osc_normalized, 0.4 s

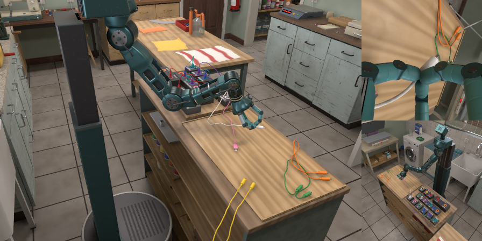R 568 -302 990, 37 -62 -69, -16 -77 61, 1, tips 0 -10 136, 5 3 132, -9 5 136. Base. Camera -170 -1155 1717, 34 77 -54, 92 -39 1

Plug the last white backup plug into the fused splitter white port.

[-0.012, 0.224, 0.165, -0.534, 0.108, 0.552, 1.00, 0.000, -0.006, 0.008, 0.008, 0.010, 0.015, -0.012, 0.006, 0.014, 0.000, 0.000, 0.000]
